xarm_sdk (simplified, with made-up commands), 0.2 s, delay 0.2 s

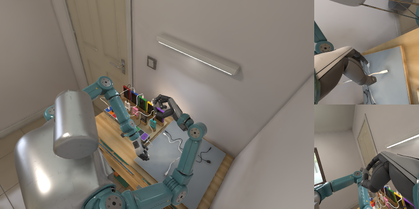R 410 -16 1312, -63 73 -27, 58 67 46, 3, tips 16 34 106, 18 59 108, 7 45 63. L 397 -23 891, 54 -32 -78, 50 86 0, 32, tips 15 -14 125, 15 -79 125, 6 -44 74. Base. Camera 66 -395 1843, 49 50 -71, 77 -63 9
right.set_servo_cartesian([409.9, -15.9, 1311.9, 120.9, -57.8, -166.2])
right.set_gripper_position(31)
right.move_thumb(16.2, 33.6, 105.7)
right.move_index(18.1, 58.7, 108.2)
right.move_middle(6.5, 45.3, 62.5)
left.set_servo_cartesian([397.1, -23.4, 890.9, 179.8, 38.9, 149.5])
left.set_gripper_position(287)
left.move_thumb(15.1, -14.0, 124.7)
left.move_index(15.3, -79.3, 125.3)
left.move_middle(6.3, -43.6, 74.4)
base.move(0.0, 0.0, 0.0)

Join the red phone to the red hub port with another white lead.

right.set_servo_cartesian([409.9, -15.9, 1312.3, 120.9, -57.8, -166.2])
right.set_gripper_position(0)
right.move_thumb(16.2, 40.9, 101.3)
right.move_index(20.2, 48.0, 101.6)
right.move_middle(6.6, 45.3, 62.6)
left.set_servo_cartesian([396.8, -23.7, 888.5, 180.1, 40.0, 151.5])
left.set_gripper_position(199)
left.move_thumb(15.1, -23.0, 124.7)
left.move_index(15.3, -71.3, 125.3)
left.move_middle(6.3, -43.6, 75.1)
base.move(0.0, 0.2, 0.0)
